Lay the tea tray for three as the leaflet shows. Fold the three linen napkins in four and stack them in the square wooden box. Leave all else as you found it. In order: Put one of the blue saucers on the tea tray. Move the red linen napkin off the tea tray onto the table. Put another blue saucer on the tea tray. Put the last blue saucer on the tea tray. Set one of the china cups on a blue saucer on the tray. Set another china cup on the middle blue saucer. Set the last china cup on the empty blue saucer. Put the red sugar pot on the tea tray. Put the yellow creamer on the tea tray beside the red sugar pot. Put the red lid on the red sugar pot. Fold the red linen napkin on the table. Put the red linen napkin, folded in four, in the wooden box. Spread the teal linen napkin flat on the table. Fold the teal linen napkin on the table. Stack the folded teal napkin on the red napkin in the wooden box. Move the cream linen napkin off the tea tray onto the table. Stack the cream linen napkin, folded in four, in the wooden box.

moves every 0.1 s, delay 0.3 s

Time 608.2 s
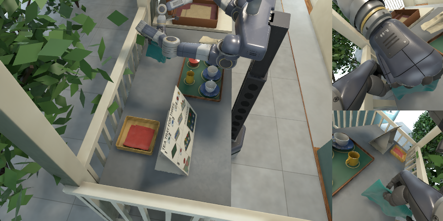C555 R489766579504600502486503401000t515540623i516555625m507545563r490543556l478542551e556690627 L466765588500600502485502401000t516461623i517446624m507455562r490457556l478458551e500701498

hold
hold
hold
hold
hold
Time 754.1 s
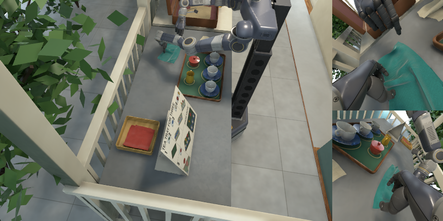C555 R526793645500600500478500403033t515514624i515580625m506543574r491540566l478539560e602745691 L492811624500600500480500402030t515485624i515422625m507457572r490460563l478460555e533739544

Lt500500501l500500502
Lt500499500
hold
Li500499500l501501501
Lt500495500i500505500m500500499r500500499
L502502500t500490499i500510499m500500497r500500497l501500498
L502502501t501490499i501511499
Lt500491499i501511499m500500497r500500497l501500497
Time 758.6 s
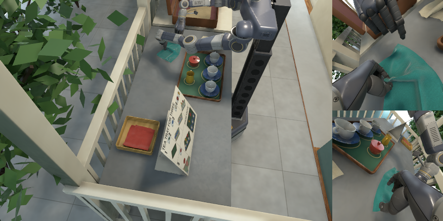C555 R524796640495600500481499402039t515510624i515584625m506543574r491540566l478539560e601748689 L493811628499600499480499402000t516462623i517446623m507455563r490457556l478458551e534739548

R492512477t500499500i500501500e487505492
R492511478500500501500t500494500i500507500
R492510479t500498500i500501500
R493510482t500495500i500505500
R495509486
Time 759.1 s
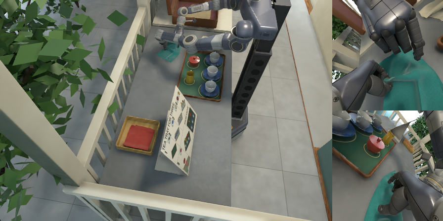C555 R518803627490599500483499401048t515504624i515590625m506543574r491540566l478539560e594751684 L493811628499600499480499402000t516462623i517446623m507455563r490457556l478458551e534738549

R497507490
R498506494
R499505496
hold
R500501498
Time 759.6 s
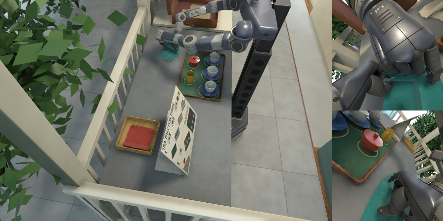C555 R515808621490599501483499401055t515499624i515595625m506543574r491540566l478539560e590754681 L493811628499600499480499402000t516462623i517446623m507455563r490457556l478458551e534738549

R501500499
hold
hold
R501500499
R500502499
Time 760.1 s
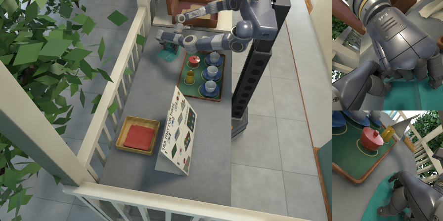C555 R515809620490599500483499401055t515499624i515595625m506543574r491540566l478539560e590754680 L493811628499600499480499402000t516462623i517446623m507455563r490457556l478458551e534738549

R500503499
R501504499
R501503499
R501502500
hold
R501500499
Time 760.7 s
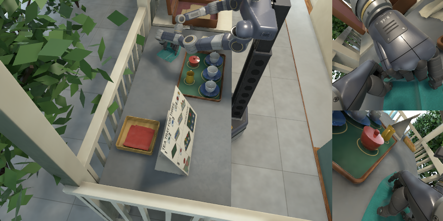C555 R515811620490599500483499401055t515499624i515595625m506543574r491540566l478539560e590755680 L493811628499600499480499402000t516462623i517446623m507455563r490457556l478458551e534738549

hold
hold
hold
R501500499
hold
R501501499
Rt501499501
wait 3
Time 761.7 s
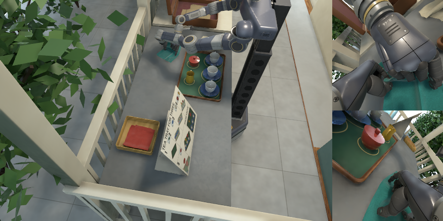C555 R515812620489599501483499401055t514499624i515595625m506543574r491540566l478539560e590755680 L493811627499600499480499402000t516462623i517446623m507455563r490457556l478458551e534738549

Rt501501500i500498500
R500501499i500496501
R500501498t501506501i501492501m500500498r499500498l501500498
Rt501510501i501489501m500500497r500500497
R501501498t500510501m500500497l501500497
Rm500500497r500500497l501500497
R501502497t501508500i500496500m500500497r500500497
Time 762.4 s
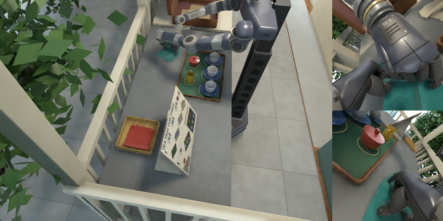C555 R515811620490599501483499401052t515499625i515590626m506543573r490540565l479539559e590755679 L493811627499600499480499402000t516462623i517446623m507455563r490457556l478458551e534738549

R500502497i500496500m500500497r500500497l500500498
R500502497t501507500m500500497r500500497l500500498
Rt501508499i500495499m500500497l500500498
R501502498t501509499i500494499m500500497r500501497l500501498
R501502497t501511499i500492499m500500497l500501498
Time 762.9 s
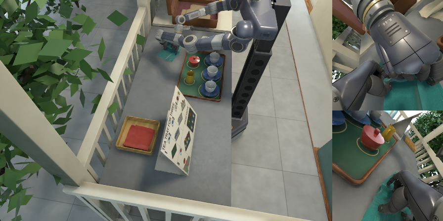C555 R515811619489599501483499401041t514507625i515581626m506543568r491540560l479539555e589755679 L493811628499600499480499402000t516462623i517446623m507455563r490457556l478458551e534738549

Rt501512499i500491499
R501501497m500501498r499501499l500501499
Rr499502499
Rt501504500i500498500m500501501r499502500l500501501
Ri500499500m500500503r500500502l500500502
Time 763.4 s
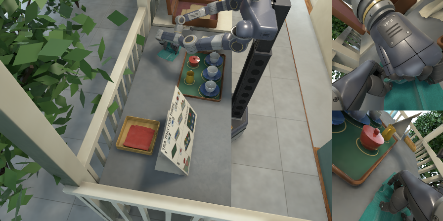C555 R514811618489599501483499401025t514517624i515571625m506543564r491541557l479540552e589755679 L493811628499600499480499402000t516462623i517446623m507455563r490457556l478458551e534738549

Rm500499504r500499503l501499503
Rm500499504r500499504l501499503
Rm500500504
Rt501501500i500501500m500500502l500500502
R501501498t501500500i500502500m500500502r500500502
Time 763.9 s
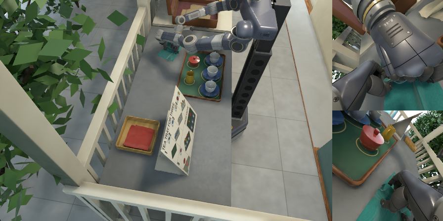C555 R514811618489599501483499401020t514521624i515568625m506543567r490541560l479540554e589755679 L493811628499600499480499402000t516462623i517446623m507455563r490457556l478458551e534738549

Rt501498500i500506500m500499503l500499502
Rt501497500i500507500m500500505r500500502l501499503
Rt501497501r500500502
Rt501497501r500500502l500500502
Rt501500501r500499502
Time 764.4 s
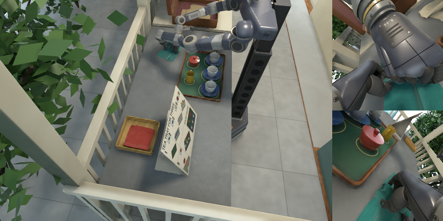C555 R514811618489599501483499401023t514520624i515572625m506543571r490541563l478539557e589755679 L493811627499600499480499402000t516462623i517446623m507455563r490457556l478458551e534738549

R500501499t501505499i500496500m500500499r500499501
Rt501510498i500491499m500500497r500500498l501500497
R500501498t501511498i500490499r500500497
Rt501509499i501493499m500500497r500500497
R501500497t501507499i501495499m500500497r500500497l501500497e498498501
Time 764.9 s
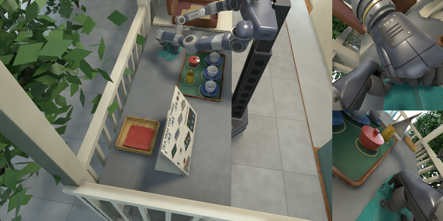C555 R514811618490599501483499401018t515524623i515570624m507543572r490540564l479539558e589755679 L493811628499600499480499402000t516462623i517446623m507455563r490457556l478458551e534738549

Ri501496500m500500497r500500497
R501499498t501504500i500496500m500500497
Rt500504500i500496500m500500497r500501497l500500498
R500499498t500504500i500496499m500500497l500500498
Rt500504499i500496499m500500497r500501497l500501498
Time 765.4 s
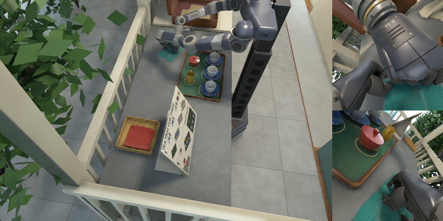C555 R514811617490599501483499401006t516532622i516563624m507543568r490540560l479539555e588755679 L493811628499600499480499402000t516462623i517446623m507455563r490457556l478458551e534739548

Rt500504499i500496499
Rm500501498r499501498l500501499
Rt500503500i500498500l500501499
Ri500498500m500501499r500501499
Rt500503500r500501499l500501499
Ri500497500
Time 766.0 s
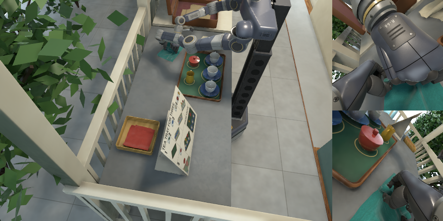C555 R514811617490599500483499401000t516538622i516558623m507544563r490542556l478541551e588755679 L493811628499600499480499402000t516462623i517446623m507455563r490457556l478458551e534739548

hold
Rt500504499i500496499
Rt501505499i501495499
hold
R501500499
Rt500505499i501495499r500501500
hold
Rt500506498i501494498
R501499499 L502499499
R501497499 L502497499
R501494499t500506498 L502493499
R501489499 L501488499
R501485499 L501484498
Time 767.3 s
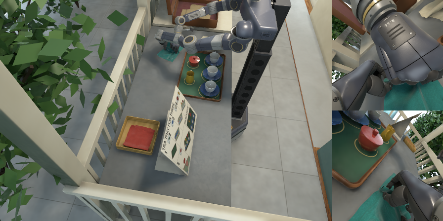C555 R514811617490599500483499401000t516540623i517556624m507545563r490543556l478542551e588755679 L493811628500600499480499402000t516462623i517446623m507455563r490457556l478458551e534739548

R501482499500499500500 L502482497
R501482499 L501482496499499500500
R501482498501498499500 L501482496498498500500t500495499e495488493
R501482498501498498500 L500482495498497501500e494487491
R501482498501497498500 L500482495498497501500
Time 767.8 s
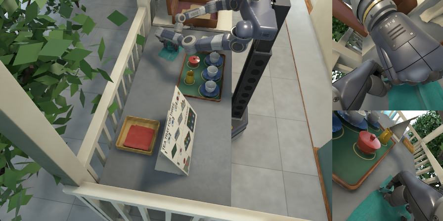C555 R514803617489599500484499401000t516540623i517555624m507545563r490543556l478542551e587752681 L493803627499600499480499402000t516461623i517446623m507455563r490457556l478458551e531736544

R502483498501497498500 L500482494498496500500
R502482498501497498500 L500482494498496500500i500505499
R501482498501497498500e489487501 L500482494498497501500
R501482499501497498500e490487501 L501482494498497501500i501505499
R501483499500498498500e491489500 L501483494498497501500t501494498i501506498
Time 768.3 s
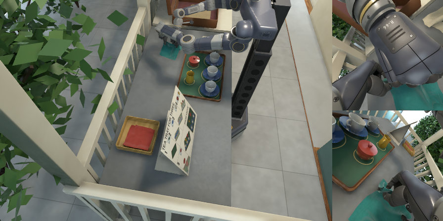C555 R515795616493600502489501401000t516540623i517555624m507545563r490543556l478542551e583746682 L492795625498600495486495401000t516461623i517445623m507455563r490457556l478458551e528729538

R501484498500498498500 L501484494498497501500
R501486499501498498500 L500486494498497500500
R501489499501498498500 L500489496499498500500
R501493499 L501493498
hold
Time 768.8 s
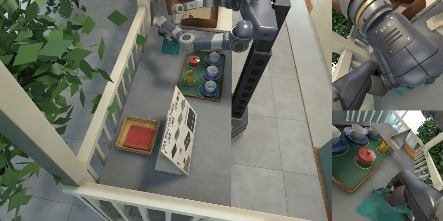C555 R515785616497600503494502400000t516540623i517555624m507545563r490543556l478542551e579740682 L492785622497600490493490401000t516462623i517446624m507455563r490457556l478458551e526723534

L501498499
hold
hold
hold
R501498499 L501498499
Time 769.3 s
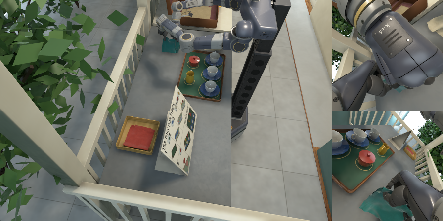C555 R515783616498600503495503400000t516540623i517555624m507545563r490543556l478542551e578739682 L491783621497599490493490401000t516462623i517446624m507455563r490457556l478458551e526723533

R501492499e499492499 L501492499e500490502
R501484499e499483499 L501484499e500482502
R501479499e499479499 L501478499e500479502
R501479499e499480499 L502480498e500481502
R501484499e499484499 L501484498e500485502
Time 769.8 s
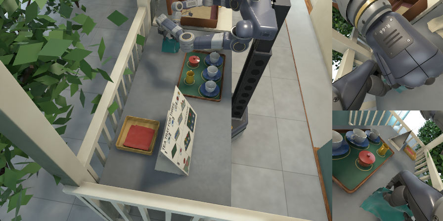C555 R515781616498600503495503400000t516540623i517555624m507545563r490543556l478542551e578736682 L491781621497599490493490401000t516462623i517446624m507455563r490457556l478458551e526718533

R501492499 L501492499
hold
hold
hold
hold
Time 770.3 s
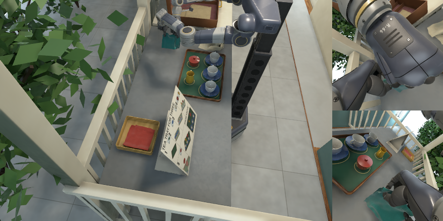C555 R515773616498600503495503400000t516540623i517555624m507545563r490543556l478542551e578729682 L491773621497599490493490401000t516462623i517446624m507455563r490457556l478458551e526712533

hold
hold
hold
hold
hold
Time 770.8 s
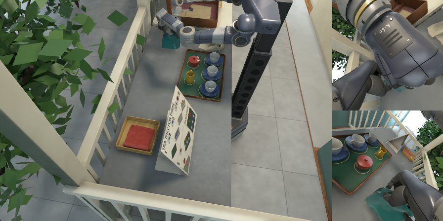C555 R515773616498600503495503400000t516540623i517555624m507545563r490543556l478542551e578729682 L491773621497599490493490401000t516462623i517446624m507455563r490457556l478458551e526712533

hold
hold
hold
R499499498 L499498497
R497497496 L497497495
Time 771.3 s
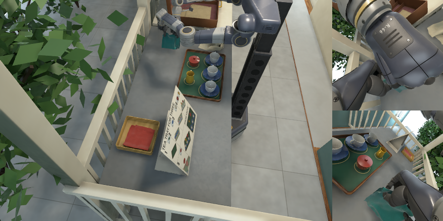C555 R515773616498600503495503400000t516540623i517555624m507545563r490543556l478542551e578729682 L491773621497599490493490401000t516462623i517446624m507455563r490457556l478458551e526712533

R494495494500499500500 L493495493500499500500
R491493492 L490493491
R489492491 L489491490500499500500
R489492490500499501500 L489491489
R489492490 L489491489500499500500
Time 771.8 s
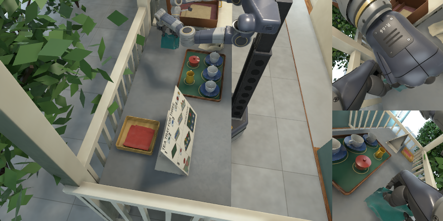C555 R512771614498600503496503400000t516540623i517555624m507545563r490543556l478542551e574728680 L488772619497599490494490401000t516462623i517446624m507455563r490457556l478458551e526711533

R489491490500499500500 L488491489
R490492490 L488491490500499501500
R490493491500499500500 L490493491
R493494494 L493494492500499500500
R496496496 L496496494
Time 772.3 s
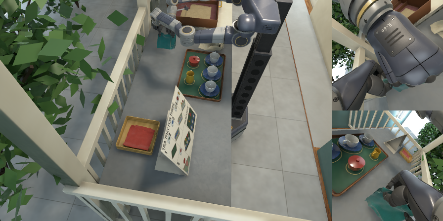C555 R505767608498600503498503400000t516540623i517555624m507545563r490543556l478542551e567725675 L480767613497599490496490401000t516462623i517446624m507455563r490457556l478458551e525709532

L499498497
R501499499
hold
hold
hold
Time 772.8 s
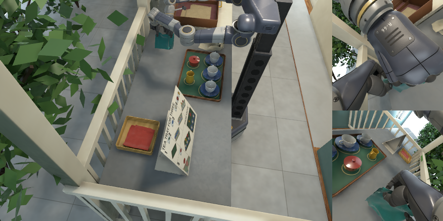C555 R503765607498600503498503400000t516540623i517555624m507545563r490543556l478542551e565724673 L478766612497599490497490401000t516462623i517446624m507455563r490457556l478458551e525709532

Re498492501
Re497479505
R501499499e496470506
Re495467504
Re497466503
Re495466499
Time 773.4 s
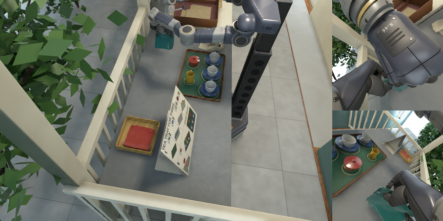C555 R503766607498600503498503400000t516540623i517555624m507545563r490543556l478542551e564716675 L478766612497599490497490401000t516462623i517446624m507455563r490457556l478458551e525709532

Re495468496 Le500502504
Re496469494
Re495471492 Le500497502
Re496476491
hold
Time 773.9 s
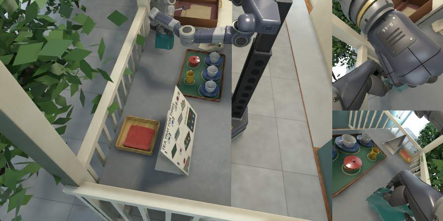C555 R503766607498600503498503400000t516540623i517555624m507545563r490543556l478542551e562697675 L478766612497599490497490401000t516462623i517446624m507455563r490457556l478458551e525709532

hold
hold
hold
hold
Le500496503
Le500491503
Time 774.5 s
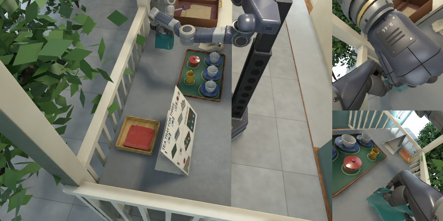C555 R503766607498600503498503400000t516540623i517555624m507545563r490543556l478542551e562690673 L478766612497599490497490401000t516462623i517446624m507455563r490457556l478458551e525708532

Le500487503
Le500487504
Le500488505
L501498500
hold
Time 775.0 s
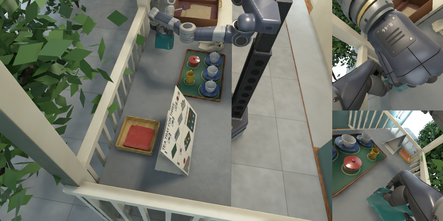C555 R503766607498600503498503400000t516540623i517555624m507545563r490543556l478542551e562690673 L478766612497599490497490401000t516462623i517446624m507455563r490457556l478458551e525703532

hold
hold
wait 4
B498502500
B489510499
B479520498
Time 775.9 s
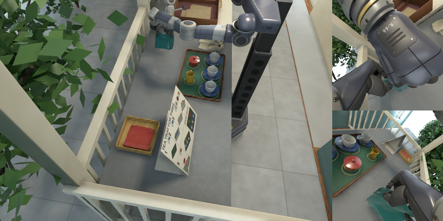C555 R503766607498600503498503400000t516540623i517555624m507545563r490543556l478542551e562690673 L478766612497599490497490401000t516462623i517446624m507455563r490457556l478458551e525701533

B473526498
R505496494 B476524499
B485515500
B495507500
B500509499
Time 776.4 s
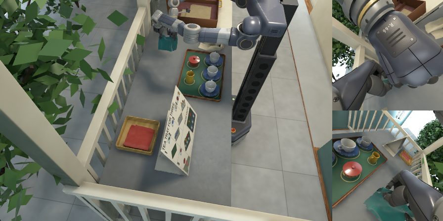C555 R512765595497600503498503400000t516540623i517555624m507545563r490543556l478542551e570689662 L487765600497599490496490401000t516462623i517446624m507455563r490457556l478458551e533700521

B501518499
B501529498
B500539498
B499548498
B498554498
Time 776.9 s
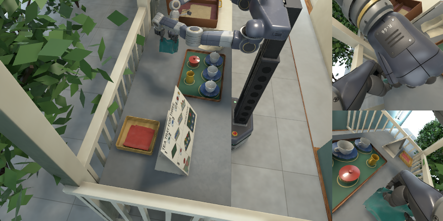C555 R510766590498600502497502400000t516540623i517555624m507545563r490543556l478542551e570690653 L486766595498599489496489401000t516462623i517446624m507455563r490457556l478458551e532701513

B499559497
B500563496
B500566496
B499567497
B499566497
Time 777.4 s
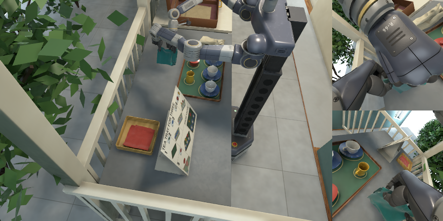C555 R505766556498600502496502400000t516540623i517555624m507545563r490543556l478542551e566690624 L480766561497599490495490401000t516462623i517446624m507455563r490457556l478458551e527701484

B499564497
B499560497
B500555497
B500549497
B500541498
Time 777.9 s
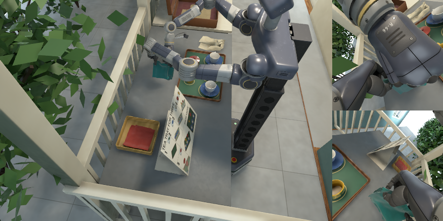C555 R499765525498600503495503400000t516540623i517555624m507545563r490543556l478542551e560690590 L475765530497599490494490401000t516462623i517446624m507455563r490457556l478458551e519701450

B499532499
B499522499
B500512499
hold
hold
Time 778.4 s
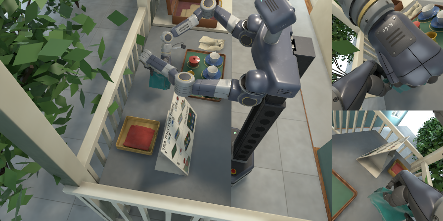C555 R495766505498600503494503400000t516540623i517555624m507545563r490543556l478542551e557690570 L471766511497600491493490401000t516462623i517446624m507455563r490457556l478458551e515701431

hold
hold
hold
hold
hold
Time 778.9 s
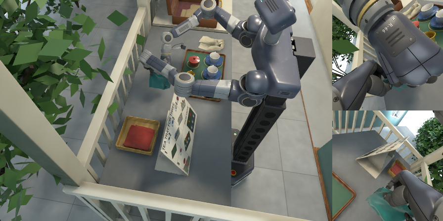C555 R495766506498600503494502400000t516540623i517555624m507545563r490543556l478542551e557690569 L471766512497599490493490401000t516462623i517446624m507455563r490457556l478458551e515701430

hold
hold
hold
hold
hold
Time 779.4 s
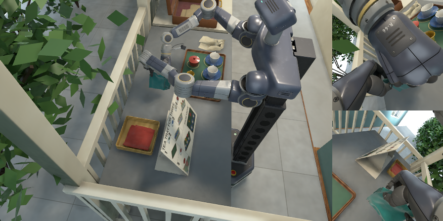C555 R495766505498600503494503400000t516540623i517555624m507545563r490543556l478542551e557690569 L471766511497599490493490401000t516462623i517446624m507455563r490457556l478458551e515701430

hold
hold
hold
hold
hold
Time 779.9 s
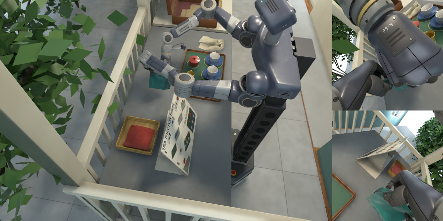C555 R495766505498600503494503400000t516540623i517555624m507545563r490543556l478542551e557690569 L471766511497599490493490401000t516462623i517446624m507455563r490457556l478458551e515701430

hold
hold
hold
hold
hold
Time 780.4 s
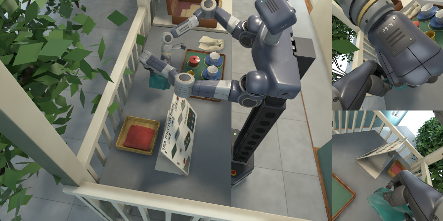C555 R495766505498600503494503400000t516540623i517555624m507545563r490543556l478542551e557690569 L471766511497599490493490401000t516462623i517446624m507455563r490457556l478458551e515701430

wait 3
B502505500
B506517500
B511530501
B515542501
B517551502
B519555502
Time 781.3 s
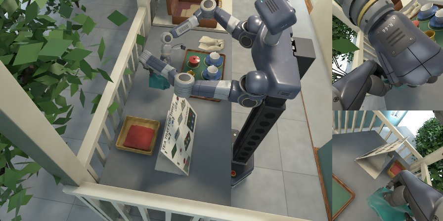C555 R493765503497600502494502400000t516540623i517555624m507545563r490543556l478542551e552690563 L469765508497599489493489401000t516462623i517446624m507455563r490457556l478458551e511701424

B519555501
B518552501
L504499503 B515545501
B512535501
B508522501
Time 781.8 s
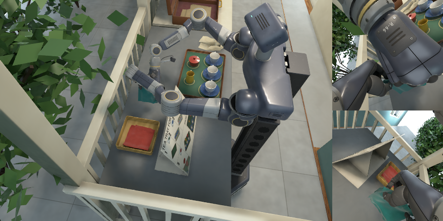C555 R475766471498600503495503400000t516540623i517555624m507545563r490543556l478542551e536690536 L450766477497599490493490401000t516462623i517446624m507455563r490457556l478458551e495701397

B504509501
hold
hold
hold
hold
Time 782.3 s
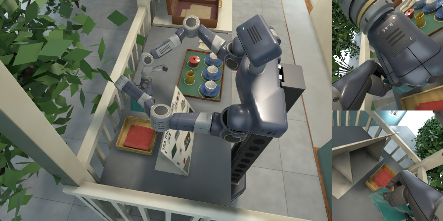C555 R468766462498600503495503400000t516540623i517555624m507545563r490543556l478542551e530690527 L444766467497599490494490401000t516462623i517446624m507455563r490457556l478458551e489701387

hold
hold
hold
hold
hold
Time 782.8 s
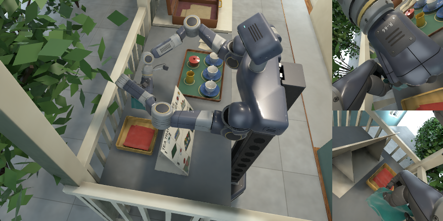C555 R469766462498600503495503400000t516540623i517555624m507545563r490543556l478542551e530690526 L444766468497599490494490401000t516462623i517446624m507455563r490457556l478458551e489701387

hold
hold
hold
hold
hold
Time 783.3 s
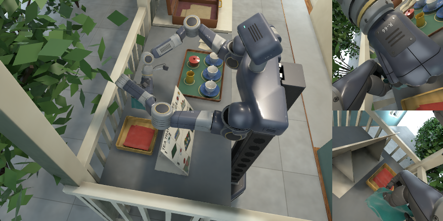C555 R469766462498600503495503400000t516540623i517555624m507545563r490543556l478542551e530690527 L444766468497599490494490401000t516462623i517446624m507455563r490457556l478458551e489701387

hold
hold
hold
hold
hold
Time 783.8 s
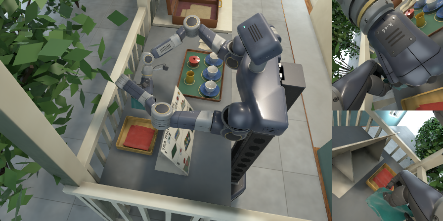C555 R469766462498600503495503400000t516540623i517555624m507545563r490543556l478542551e530690527 L444766468497599490494490401000t516462623i517446624m507455563r490457556l478458551e489701387

hold
hold
hold
hold
R502502499 L502502499
